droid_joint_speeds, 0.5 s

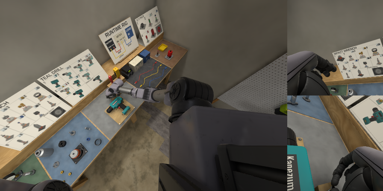R joints 17 24 61 44 -48 -35, 533 -451 861, 0 0 -100, 97 25 0, 0, tips 15 36 108, 21 54 110, 5 43 65, -12 41 58, -27 38 53. L joints 83 -23 67 162 115 -170, 621 -50 1498, 0 0 -100, -100 0 0, 96, tips 15 12 123, 26 -105 124, 5 -106 125, -16 -106 122, -40 -102 103. Torso joints 789. Base. Head -83 62. Camera 168 -63 1723, 6 -46 -89, -99 -12 0

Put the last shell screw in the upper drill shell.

[-0.41, 0.18, 0.88, -0.12, -0.29, 0.55, 1.00, 0.000, 0.000, 0.000, 0.000, 0.000, 0.000, 0.000, 0.002, -0.001, 0.000, 0.000, 0.000, 0.000, 0.002, -0.002, 0.00, 0.00, 0.00, 0.00, 0.00, 0.00, 0.00, 0.000, 0.000, 0.000, 0.000, 0.000, 0.000, 0.000, 0.000, 0.000, 0.000, 0.000, 0.000, 0.000, 0.000, 0.000, 0.000, 0.000, 0.000, 0.000, 0.00, 0.00]
